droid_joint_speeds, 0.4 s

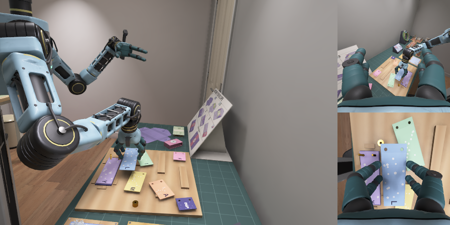R joints 8 48 -35 120 49 -75 70, 383 -158 72, 15 30 -94, 91 -42 1, 50, tips 19 -33 131, 19 33 131, -19 35 131, -19 -34 132. L joints 31 23 -2 114 -80 83 -121, 452 76 453, 9 -98 -16, -99 -11 8, 112, tips 19 66 131, 19 -66 131, -19 -66 131, -19 66 131. Torso joints 783. Base. Camera 152 -887 481, 45 84 -29, 89 -45 7

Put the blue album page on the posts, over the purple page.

[-0.44, 0.23, 0.01, 0.36, -0.26, 0.20, 0.26, 0.55, 0.000, 0.000, 0.000, 0.000, 0.000, 0.000, 0.000, -0.002, 0.000, 0.000, 0.000, 0.000, 0.00, 0.00, 0.00, -0.01, 0.00, 0.00, 0.00, 0.00, 0.000, 0.000, 0.000, 0.000, 0.000, 0.000, 0.000, 0.000, 0.000, 0.000, 0.000, 0.000, 0.000, 0.000, 0.000, 0.000]
